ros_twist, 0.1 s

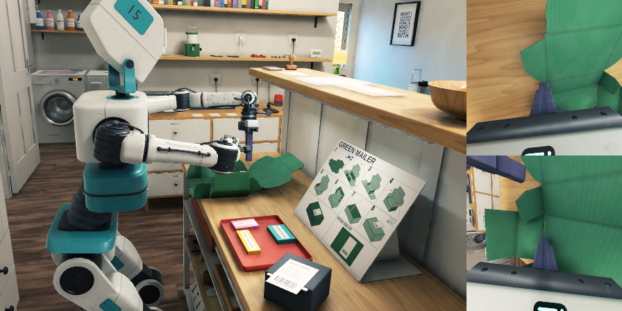R 437 251 817, 0 68 -73, 0 -73 -68, 0. L 572 286 880, -1 -17 -99, -1 -99 17, 0. Base. Camera 132 -1316 1400, 22 93 -29, 98 -22 3

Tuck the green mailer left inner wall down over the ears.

right_twist: {linear: {x: 0.000, y: 0.000, z: 0.000}, angular: {x: 0.00, y: 0.00, z: 0.00}}
right_gripper: {position: 0.000}
left_twist: {linear: {x: -0.236, y: 0.035, z: 0.047}, angular: {x: 0.21, y: 0.21, z: 0.00}}
left_gripper: {position: 0.000}
cmd_vel: {linear: {x: 0.000, y: 0.000}, angular: {z: 0.00}}
